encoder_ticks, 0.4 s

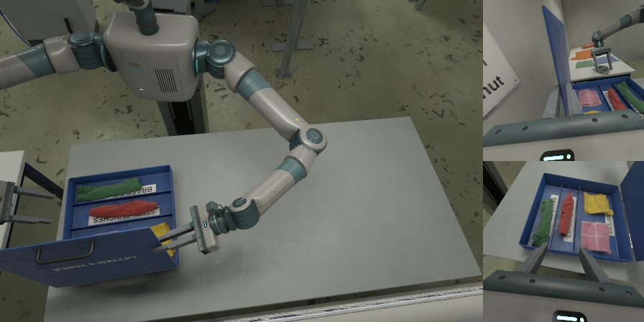R joints 99 60 -110 87 134 -73 -88, 592 -326 1018, -14 60 -79, 97 24 0, 80. L joints 77 51 -70 95 130 -36 -55, 723 120 1195, 35 -90 -24, -94 -34 -10, 15. Torso joints 748. Base. Camera 874 332 2045, -45 1 -89, -6 100 4
3176,2725,797,3033,3575,1215,1047,80,2919,2627,1253,3131,3528,1641,1424,15,748,0,0,2048

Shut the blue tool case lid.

3176,2725,797,3033,3575,1214,1048,80,2911,2656,1240,3206,3487,1699,1408,15,747,0,0,2048
